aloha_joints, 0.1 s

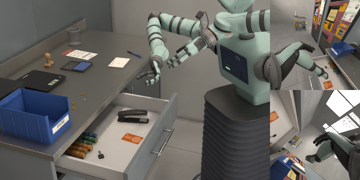R joints 89 81 -86 134 -21 -28 39, 522 -95 238, 96 24 -15, -24 97 -2, 47, tips 13 9 104, 18 70 105, 4 69 105. L joints 5 146 40 122 -105 55 -47, 497 135 426, 53 -60 -60, -71 -70 8, 81, tips 13 10 103, 18 -89 104, 3 -89 105. Torso joints 170. Camera 1028 1102 889, -32 -82 -47, -92 38 -4
[0.090, 2.555, 0.698, 2.135, -1.840, 0.969, -0.820, 1.00, 0.013, 0.010, 0.103, 0.018, -0.089, 0.104, 0.003, -0.089, 0.105, 1.552, 1.414, -1.499, 2.345, -0.358, -0.485, 0.678, 0.59, 0.013, 0.009, 0.104, 0.018, 0.070, 0.105, 0.004, 0.069, 0.105, 0.170]

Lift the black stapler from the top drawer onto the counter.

[0.090, 2.554, 0.698, 2.135, -1.839, 0.968, -0.820, 1.00, 0.013, 0.010, 0.103, 0.018, -0.089, 0.104, 0.003, -0.089, 0.105, 1.585, 1.382, -1.521, 2.343, -0.200, -0.580, 0.704, 0.59, 0.012, 0.009, 0.104, 0.018, 0.070, 0.105, 0.003, 0.069, 0.105, 0.170]
